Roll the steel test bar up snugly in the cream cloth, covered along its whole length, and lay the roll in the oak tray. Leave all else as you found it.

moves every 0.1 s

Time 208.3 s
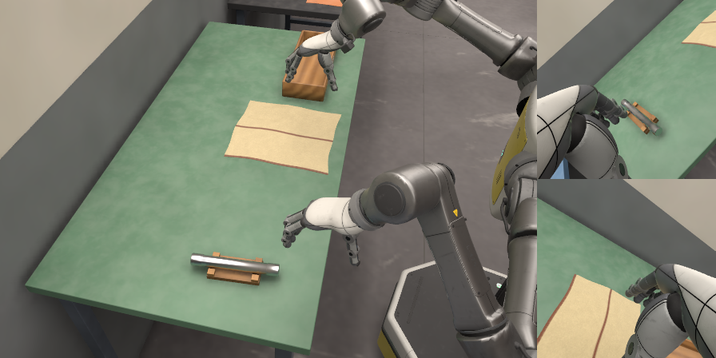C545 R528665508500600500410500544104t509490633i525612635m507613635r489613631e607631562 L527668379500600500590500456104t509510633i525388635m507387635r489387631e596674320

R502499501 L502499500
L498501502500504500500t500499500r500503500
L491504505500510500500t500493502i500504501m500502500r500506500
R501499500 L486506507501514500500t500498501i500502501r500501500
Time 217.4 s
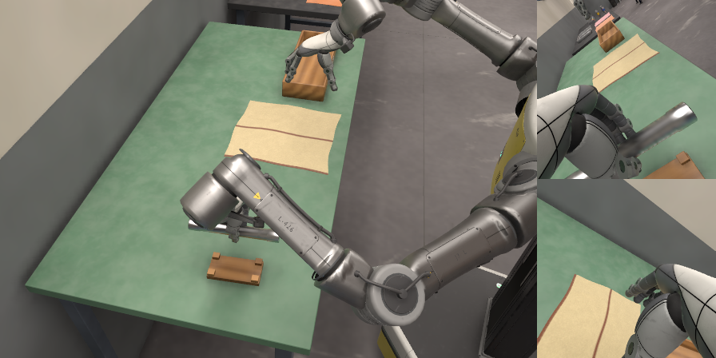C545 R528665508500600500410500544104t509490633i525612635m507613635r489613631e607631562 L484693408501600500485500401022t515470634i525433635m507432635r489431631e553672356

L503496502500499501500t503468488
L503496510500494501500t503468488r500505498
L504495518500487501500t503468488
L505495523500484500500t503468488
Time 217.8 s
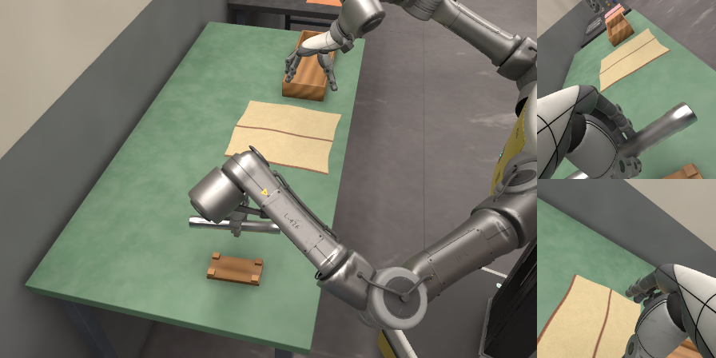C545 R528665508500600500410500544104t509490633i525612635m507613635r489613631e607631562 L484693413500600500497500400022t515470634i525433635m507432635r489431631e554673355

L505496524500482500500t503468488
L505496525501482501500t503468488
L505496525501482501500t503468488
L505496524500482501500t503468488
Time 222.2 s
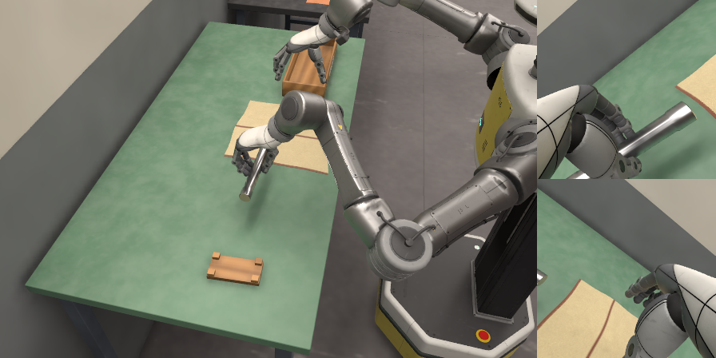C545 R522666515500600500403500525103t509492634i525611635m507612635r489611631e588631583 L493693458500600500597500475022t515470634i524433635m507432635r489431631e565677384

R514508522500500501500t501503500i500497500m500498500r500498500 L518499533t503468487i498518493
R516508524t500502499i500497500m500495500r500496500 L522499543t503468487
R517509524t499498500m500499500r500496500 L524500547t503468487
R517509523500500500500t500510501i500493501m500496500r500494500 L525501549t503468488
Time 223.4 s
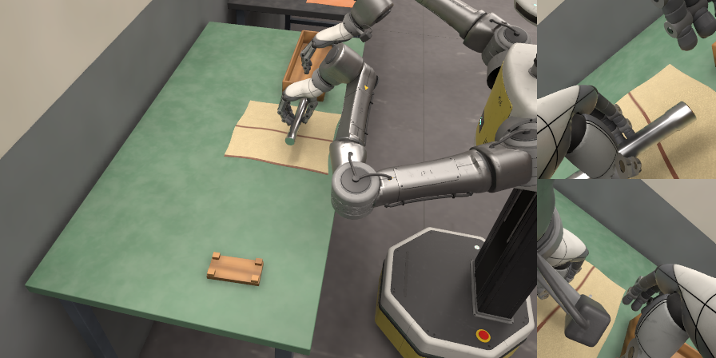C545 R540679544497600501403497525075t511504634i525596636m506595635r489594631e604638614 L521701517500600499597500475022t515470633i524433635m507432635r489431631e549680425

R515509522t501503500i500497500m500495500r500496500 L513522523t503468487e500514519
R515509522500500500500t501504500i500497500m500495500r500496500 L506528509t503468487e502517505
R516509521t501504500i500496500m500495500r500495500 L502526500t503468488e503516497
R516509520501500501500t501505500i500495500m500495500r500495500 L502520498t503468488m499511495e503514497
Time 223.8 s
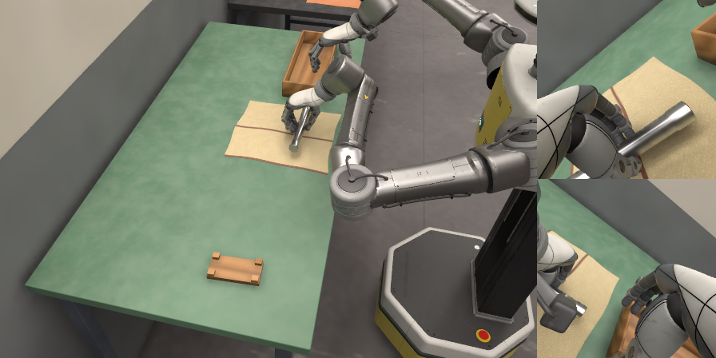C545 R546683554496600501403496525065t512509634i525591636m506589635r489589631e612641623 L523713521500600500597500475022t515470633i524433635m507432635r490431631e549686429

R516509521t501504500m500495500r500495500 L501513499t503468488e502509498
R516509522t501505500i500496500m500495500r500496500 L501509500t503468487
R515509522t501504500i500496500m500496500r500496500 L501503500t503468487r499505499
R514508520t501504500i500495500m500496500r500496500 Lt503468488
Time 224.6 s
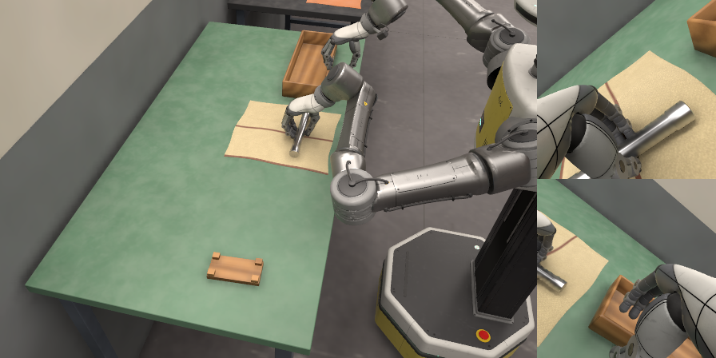C545 R555689568494600501403494524045t514520634i525580636m506581635r489581631e629644635 L524717521500600500597500475022t515470634i524433635m506432635r489432631e550689428

Rt500501500i500500499m501500500 Lt503468488
Rt500500501i500501500m500501500 Lt503468488
Rt500499501 Lt503468488
Lt503468488
R502498499 Lt503468488
R502498498 Lt503468488
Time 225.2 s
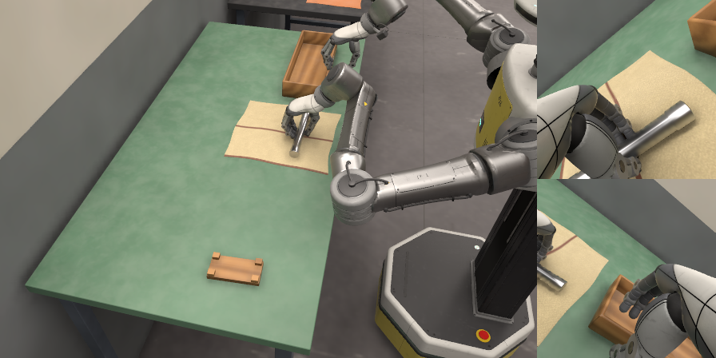C545 R555689568495600501403495524044t514521635i525581635m506581635r489581631e629644635 L523717521500600500597500475022t515470634i524433635m506432635r489432631e550689428

R502498498 Lt503468488
Lt503468488
Lt503468488
Lt502468488
L501499499t501482495i499510497m500506498r500502499
Lt500498500i500501500m500501500r500501500
Lt500501500i500499500m500499500r500499500
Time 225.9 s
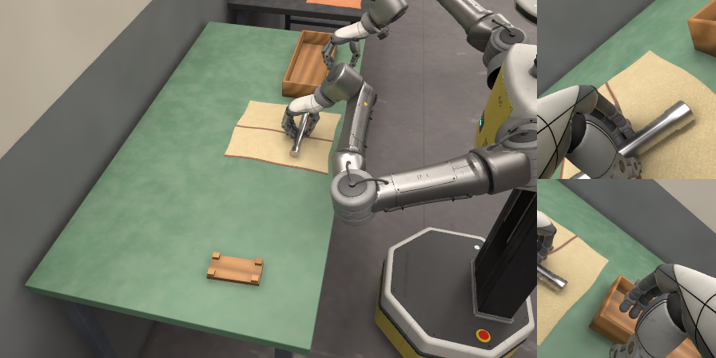C545 R555689567495600501403494524044t514521635i525581635m506581635r489581631e629644635 L524717521500600500597500475023t515472634i524432635m506432635r488432631e550689428

hold
Li500499500m500499500r500498500
Lt500500499i500499500m500499500r500498500
Lt500503500i500496500m500496500r500495500
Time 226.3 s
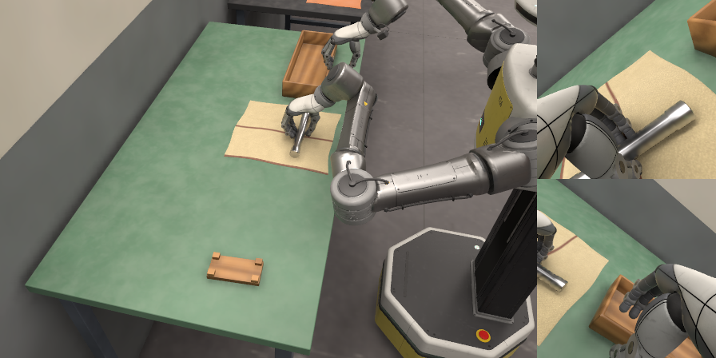C545 R555689567495600501403495524044t514521635i525581635m506581635r489581631e629644635 L524717521500600500597500475027t515473634i524430635m506431636r488430631e550689428

Li500495500m500494500r500495500
Lt500501501
hold
L501496499t500501500i500497500m500498500r500497500
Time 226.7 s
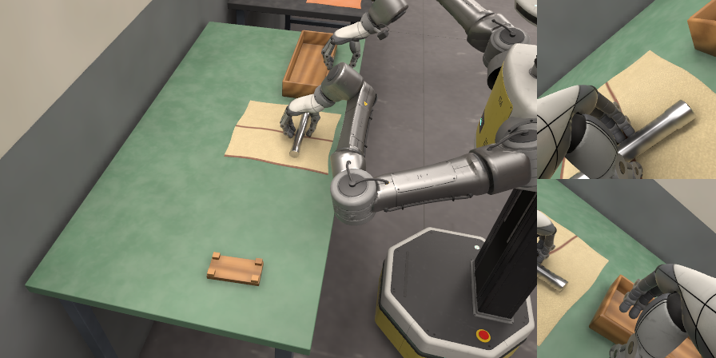C545 R555689567495600501403495524044t514521635i525581635m506581635r489581631e629644635 L524717521500600500597500475034t514475634i524425635m506425636r488425631e550689428

L501488499t500501500m500498500
R500500496 L501479499i500497500m500498500
R498504489 L502474497t500503500i500497500m500497500r500497500
R496508482 L503476488
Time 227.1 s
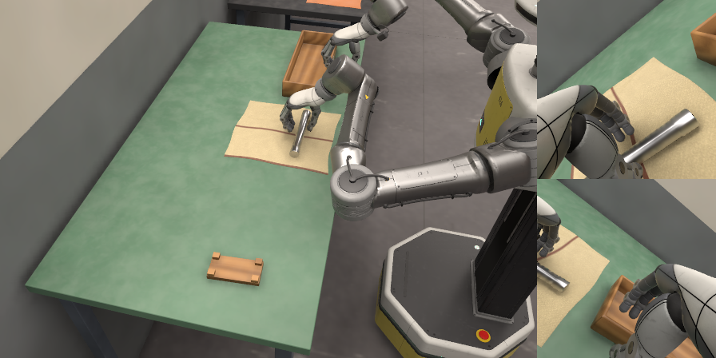C545 R555690566495600501403495524044t514521635i525581635m506581635r489581631e627645634 L524710521500600500597500475039t514477634i524422635m506422636r488421631e549685429

R494510476 L506482473501500501500i500498500m500497500r500497500
R494511473 L509489460501500502500
R494512473 L511496454500500502500t500501500e508499457
R494514475 L511499454500500502500
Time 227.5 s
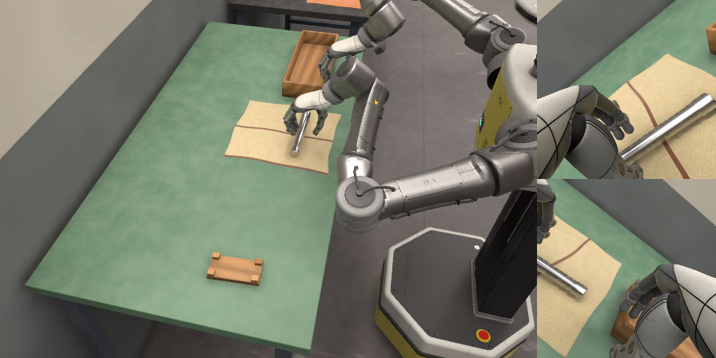C545 R552695556495600501403495524044t514521635i525581635m506581635r489581631e617647628 L527705507497600501597503475043t514479634i524420635m506419636r488419631e551684415

R494516478 L510500457
R494519481 L509501462500500501500
R495523485 L509505468
R496522489 L508509476
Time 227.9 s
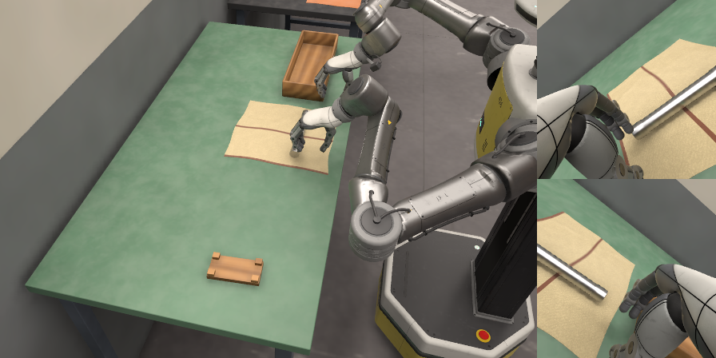C545 R549704548495600501403495524044t514521635i525581635m506581635r489581631e608652622 L531706491495600501597505475043t514479634i524420635m506419636r488418631e557685399

R497519492 L507511484
R498514495 L505510491
R500506498 L503505496
hold
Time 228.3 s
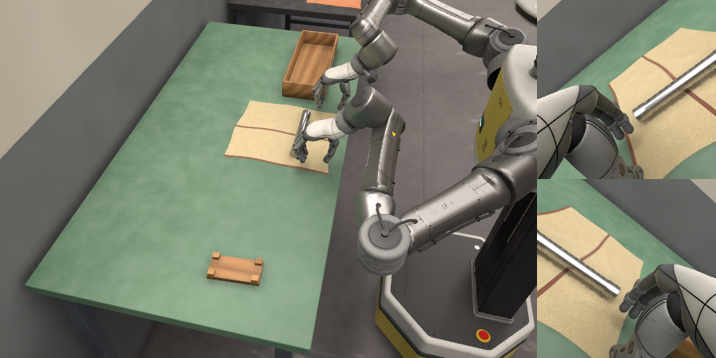C545 R548710545495600501403495525044t514521635i525581635m506581635r489581631e605655620 L532710486495600501597505475043t514479634i524420635m506419636r488418631e560687394

hold
R501499500
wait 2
R501500501 L500500500
hold
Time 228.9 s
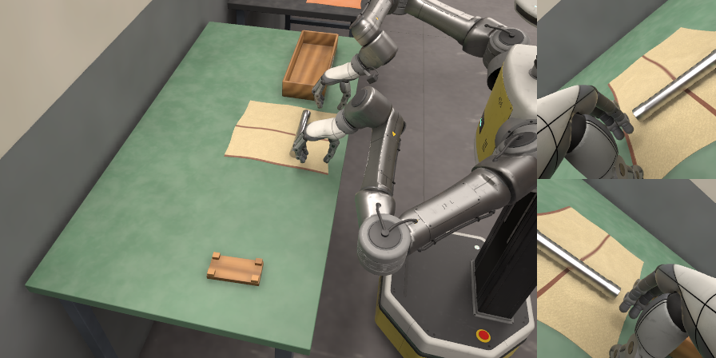C545 R548710545495600501403495524044t514521635i525581635m506581635r489581631e605655620 L532710486495600501597505475043t514479634i524420635m506419636r488418631e560687394

hold
hold
R500505499 L501505500
R499511498 L501511501
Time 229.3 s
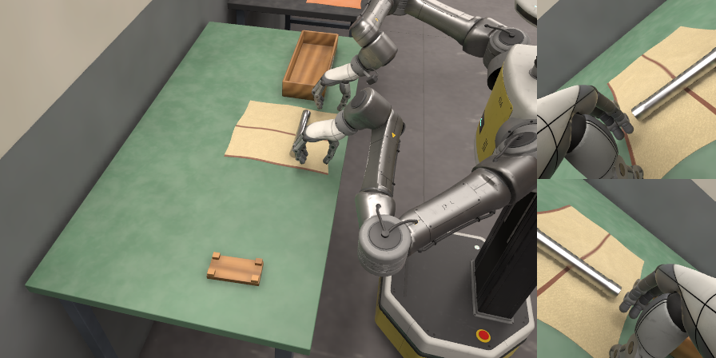C545 R548711545495600501403495524044t514521635i525581635m506581635r489581631e605656620 L532712486495600501597505475043t514479634i524420635m506419636r488418631e560688394

R499515498 L501514501
R499514498 L501513501
R500511499 L501511500
R501507500t500503500i500498500m500499500r500498500 L501508500t500498500i500502500m500502500r500502500
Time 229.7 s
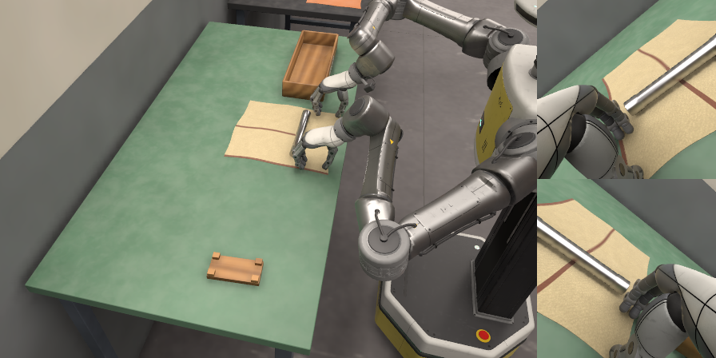C545 R547716544495600501403495524044t514521634i525581635m506581635r489581631e604659619 L532717486495600501597505475043t514479634i524420635m506419636r488419631e561692393

R501505500t500503499i500499500m501500500r500496500 L500504500t500497500i500501500m500501500r500505500
R499505501t501508499i500496500m500498500r500495500 L499504500t500492499i500504499m500502499r500506500
Rt501513498i500494499m500497500r500496500 L497504501t501487498i500507499m500504499r500505500
R498504501t501513498m500497499 L497504501t501487498
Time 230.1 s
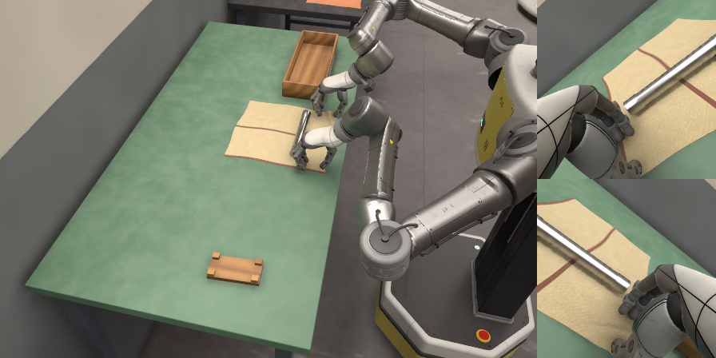C545 R547717544495600501403495524030t515530633i525575635m507578635r489576631e604660619 L532717486496600501597504475030t515470633i524426634m506423635r488425631e562692394

R497503501t501514497i499493498m500495499r500497500 L498503501t501486497i500507499m500505499r500502500
R498502501t500507498i500495499r500497500 L498502501t500488497i499507499m500505499r500503500
R499501501t500509498i500494499m500495500r500497500 Lt500491498i499506499m500505499r500504500
R499501501t499506499i500495500m500496500r500497500 L500500500t499494499i500505499m500504500r500504500
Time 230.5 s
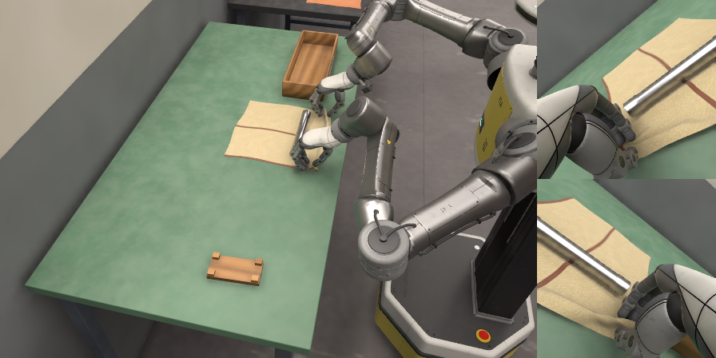C545 R545718545495600501403495524014t517541630i524569633m507574634r489573631e604660619 L530718487495600501597505475011t518457630i524433633m506428634r488428631e561692394

Rt499506499i500495500m500496500r500497500 L500500500t499496499i500504499m500504500r500504500
R500500500t499504499i500496499m500496500r500496500 L499500500t499496499i500504499m500504500r500504500
R499500500t499504499i500496499m500496500r500496500 L498500501t499497499i500503500m500503500
R499500501t499504499i499496499m500497500r500497500 Lt499497500i500503500m500502500r500503500
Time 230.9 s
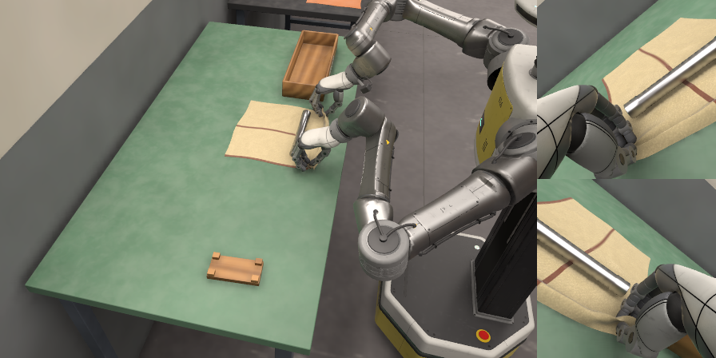C545 R544718545495600501403494524002t518547630i524563633m507568633r489567631e604660619 L529718487495600501597505475001t518453629i524438633m506434633r488434631e561692394

R499500501t499503500m500498500r500497500 L499500501t499497500m500502500
R499500501t499504499i500497499m500498500 L499500501t499496500i500502500r500503500
R499500500t499505499i500496499m500498500r500498500 L499500501t499496499i500503500m500503501r500503500
R499500500t499505498m500498500r500498500 L499500500t499495498i500504499
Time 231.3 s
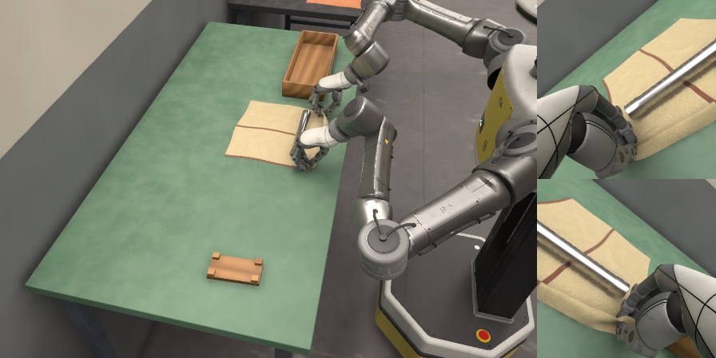C545 R544718545495600501403495524000t518547630i524563633m507565633r489565631e604660619 L529718487495600501597505475000t518452630i524439633m506437634r488437631e561692394

Rt499505498i499495499 Lt499494498i499505499m500503500r500502500
Rt499506498m500498500r500498500 L500500500t499494498r500502500
Rt499506498 Lt499494498i499505499m500502500r500502500
Rt500507498i500495499 Lt500493498m500502500r500502500
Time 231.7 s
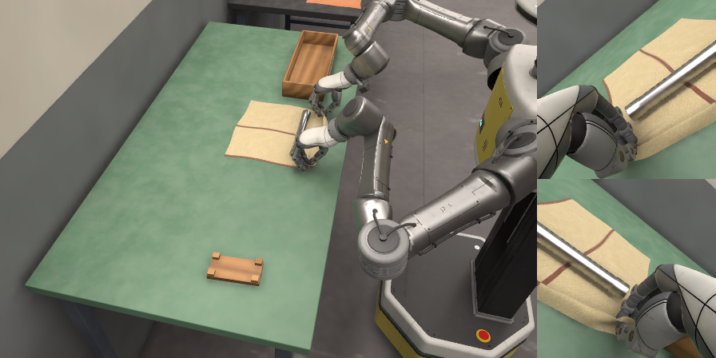C545 R543718545495600501403494524000t518547631i524562634m507564633r489562631e604660619 L528717487495600501597505475000t518452631i524440634m506439634r489440631e561692394

R501497501t500507498i500494499m500498500 L501497500t500493497i500506498r500502500e499496501
R500493501t500507498r500499500 L501494500t500492497m500502499r500502500e499494500
R499488501500500498500t500508497i499493498m500497500r500498500 L499489501500500499500t500493498i499507498
R498485501499500496500t500509497 L498485501499500497500t499495498
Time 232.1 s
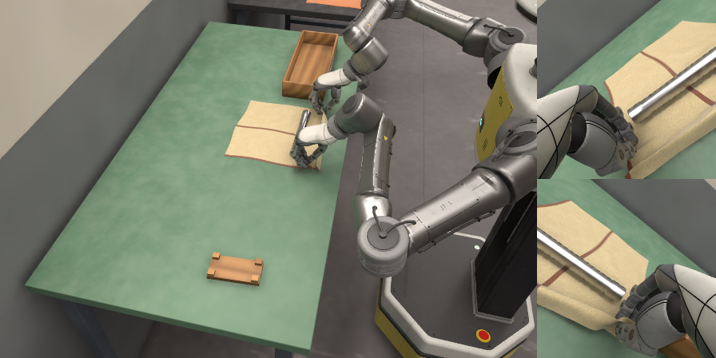C545 R543714546497600501403496524000t518547631i525562634m507563634r489561631e604658619 L528715487497600501597504475000t519450630i524440634m506441633r489442631e561690394

R497482501t500509496i499492497m500497499r500498500 L497482501499500497500t499494498m500502500r500501500
R497482502499500498500t500509497 L496482500499500497500t498510504i500498501m500497502r500502500
R498488502t500509497 L498487500t499507504i501502501m500500502r500505500
R500495501t500509496 Lt499504503i501503501m500502502r500502500
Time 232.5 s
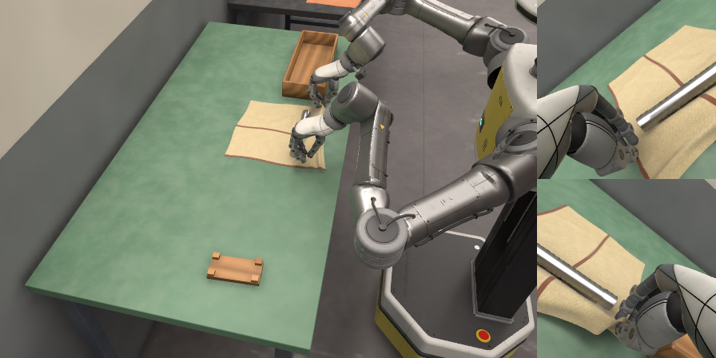C545 R542709546500600500403500524000t518548632i525562634m507562634r489559631e604655619 L527709488500600500597500475000t517457634i525440636m506440635r489445632e559685396

Rt500510496m499497499 Lt500498501i500505500m500504501
Rt500510496r500499500 Lt500499500i499502500m500501500
Rt500510496 Lt501492497i499506498m500502498
Rt500510496 Lt502484494i498510496m500505497
Rt500510496 Lt502482493i498512495m500505498
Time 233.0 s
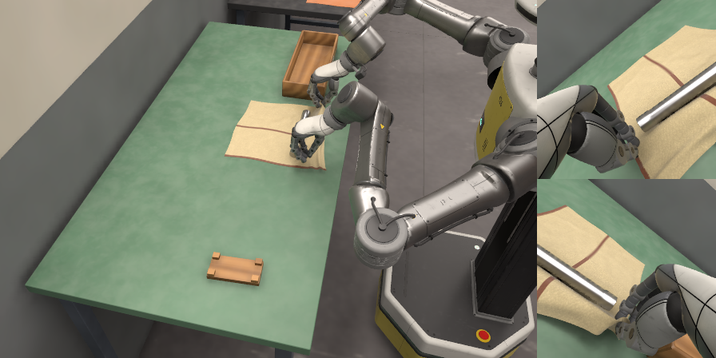C545 R541709546499600500403500525000t518548632i525562634m506561634r489559631e604655619 L527709488500600500597500475000t518453634i525444636m506444634r489445631e559685396

Rt500510496i498491497 L502500500t501488495i498508496m500502499r500499500
Rt500510496 L503500500500500501500t500498499i499503499m500499501r500498500
Rt500510496 L504500501t499508501i500495500m500494501r500494500
Rt500510496m500498499 L504501501500500501500t499506501i500497500m500497501r500497500
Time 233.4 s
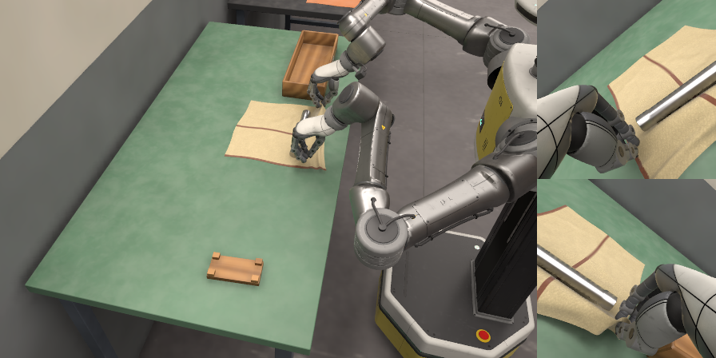C545 R541709546499600500403500525000t518548632i525562635m506561634r489558631e604655619 L527709488499600500597501475000t518455634i525442636m507443635r489442631e559685396

Rt500510496 L504501501501500501500t499507500i500495500m500495500r500495500
Rt500510496 L504501500501500501500t499503500i500498500m500498500r500498500
Rt500510496 L504500500t499505500i500496500m500495500r500496500
Rt500510496 L503501500500500501500t500502500i500498500m500498500r500498500
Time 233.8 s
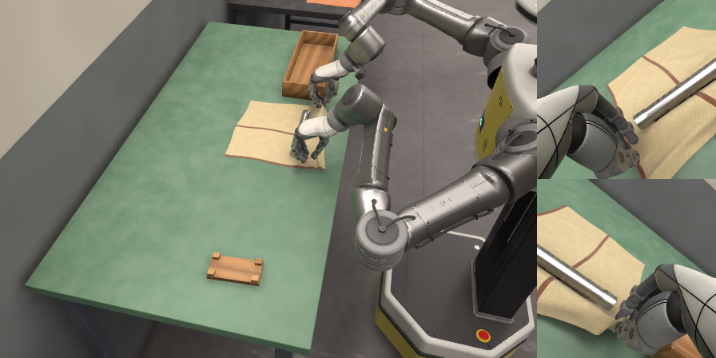C545 R541709546499600500403500525000t518547632i525562635m506561634r489558631e604655619 L528710488498600501597502475007t517461634i525438635m507438635r488437631e559686396

Rt500510496 L503501501t499504500i500495500m500495500r500495500
Rt500510496 L504501501500500501500t500501500i500498500m500498500r500498500
Rt500510496 L504501500t499504500i500496500m500496500r500496500
Rt500510496 L504501500501500501500t500502500i500499500m500499500r500498500
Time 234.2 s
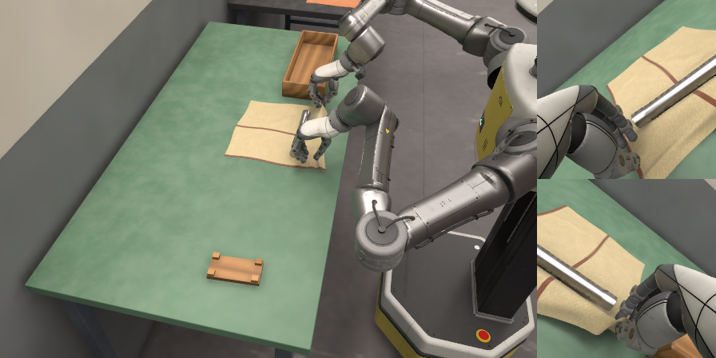C545 R541709546499600500403500525000t518547632i525562635m506561634r489558631e604655619 L529711488497600501597503475014t516464634i525434635m507434635r488434631e559687396

Rt500510496 L504502500501500501500t499505500i500496500m500496500r500495500
Rt500510496 L504503501500500501500t500502500i500499500m500498500r500498500
Rt500510496 L503507501500500501500t499504500i500496500m500495500r500496500
Rt500510496 L502512501t499506500i500493500m500493500r500494500
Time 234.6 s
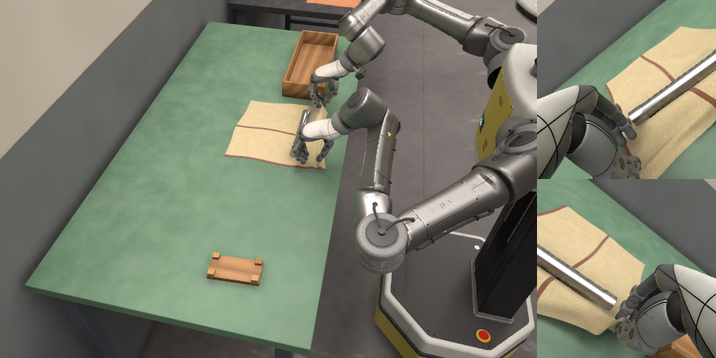C545 R541709546499600500403500525000t518547632i525562635m506561634r489558631e604655619 L530713488495600501597505475022t515469634i525431635m507430635r488429631e560689395

Rt500510496 L502514500t498509500i500490500m500491500r500491500
Rt500510496 L501512500t500501500i500499500m500500501r500499500
Rt500510496 L500507500t500501500i500499500m500499500r500499500
Rt500510496 Lt500498500i500501500m500501500r500501500
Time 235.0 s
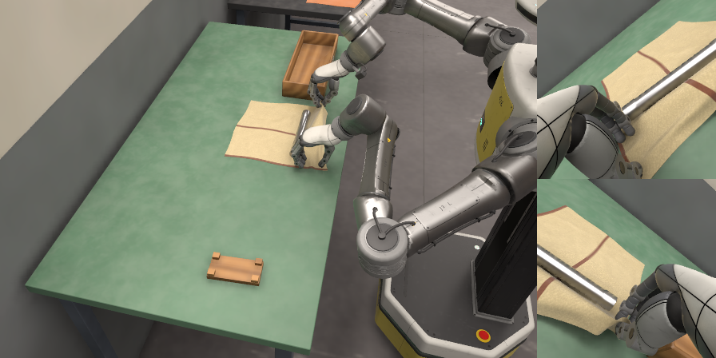C545 R542709546499600500403499525000t518547632i525562635m506561634r489558631e604655619 L531717488495600501597505475034t514475634i525425635m507425636r488424631e561692395

Rt500510496 L498504501t500496500i499501500m500501500r500503500
Rt500510496 L497503501t501491499i499505499m500503499r500507500
Rt500510496 L498504501500500501500t501485497i499507498m500504499
Rt500510496 L498503500t502481496i499509498m500505499
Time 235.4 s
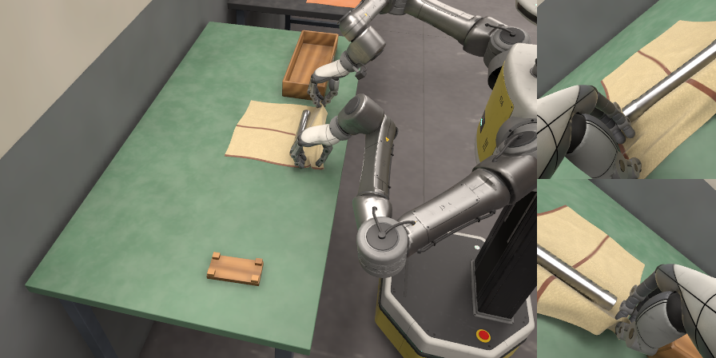C545 R542709546499600500403500525000t518547632i525562635m506561634r489558631e604655619 L530717489496600501597505475024t516468633i524429634m507427635r488429631e561692395

Rt500510496 L499502500t501486496m500504499
Rt500510496 L499501500t500492498i500505499m500504499r500502500
Rt500510496 L499500501t499495499i500504500m500504500r500503500
Rt500510496 L499500501t499497499i500504499r500503500
